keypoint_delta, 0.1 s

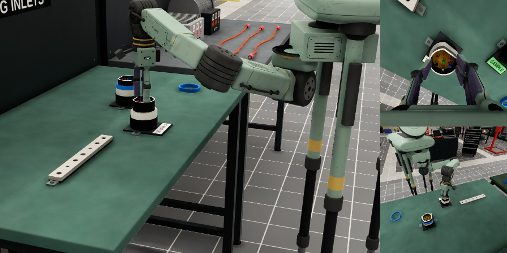R -129 500 1613, -1 100 0, -32 0 95, 56. Base. Camera 1460, 1 35 94, 100 -2 0

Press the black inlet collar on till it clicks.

R498514500501499505504500496 B500500500
